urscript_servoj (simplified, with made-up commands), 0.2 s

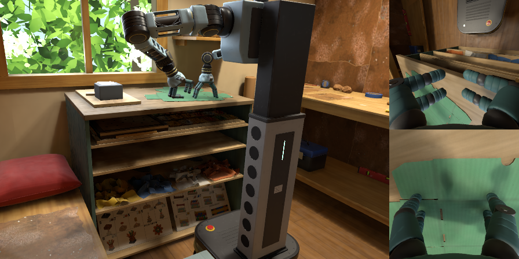R joints 78 15 -103 69 83 -70 -19, 519 -59 865, 1 0 -100, 24 97 0, 112, tips 18 -67 131, 19 66 131, -19 66 131, -19 -66 131. L joints 64 79 -95 126 96 -46 -55, 335 179 909, -1 -55 -84, 0 84 -55, 25, tips 19 21 108, 19 -21 108, -19 -21 109, -19 21 108. Torso joints 764. Base. Camera -917 883 1180, 82 -50 -29, -51 -86 4
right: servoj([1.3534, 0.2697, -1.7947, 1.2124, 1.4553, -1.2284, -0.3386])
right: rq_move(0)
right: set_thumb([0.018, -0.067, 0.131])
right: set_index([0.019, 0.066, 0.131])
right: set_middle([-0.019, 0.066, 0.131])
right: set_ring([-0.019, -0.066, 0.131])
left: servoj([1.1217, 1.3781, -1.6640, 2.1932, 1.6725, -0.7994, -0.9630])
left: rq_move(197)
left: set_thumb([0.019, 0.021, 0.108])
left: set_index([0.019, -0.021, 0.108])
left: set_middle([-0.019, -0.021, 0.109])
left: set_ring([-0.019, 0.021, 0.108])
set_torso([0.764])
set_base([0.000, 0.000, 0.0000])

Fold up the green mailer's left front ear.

right: servoj([1.3524, 0.3291, -1.8147, 1.3344, 1.4227, -1.2134, -0.3164])
right: set_thumb([0.019, -0.066, 0.131])
left: servoj([1.0885, 1.3688, -1.6791, 2.1717, 1.6738, -0.7508, -0.9867])
left: rq_move(214)
left: set_thumb([0.019, 0.020, 0.108])
left: set_index([0.019, -0.018, 0.107])
left: set_middle([-0.019, -0.018, 0.107])
left: set_ring([-0.019, 0.018, 0.107])
set_base([0.000, 0.000, 0.0001])
